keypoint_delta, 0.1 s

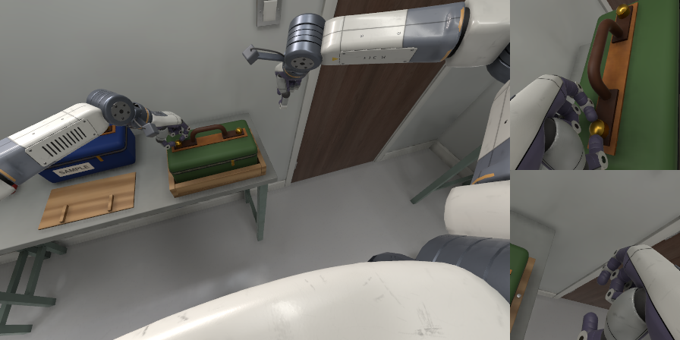R 74 366 517, 0 100 0, -3 0 100, 23, tips 16 21 106, 17 73 108, 6 43 74, -10 41 66, -21 39 59. L -248 487 464, 0 100 1, -60 0 -80, 8, tips 15 -31 107, 20 -62 108, 6 -45 63, -10 -43 56, -22 -42 51. Base. Camera 633, 0 81 59, 100 0 0

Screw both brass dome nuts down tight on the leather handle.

R500500500500500496499500505t500500500i500500500m500500500r500500500l500500500 L500502500495499494505499507t499507499i500492500m500500501r500500501l500500500 B500500500
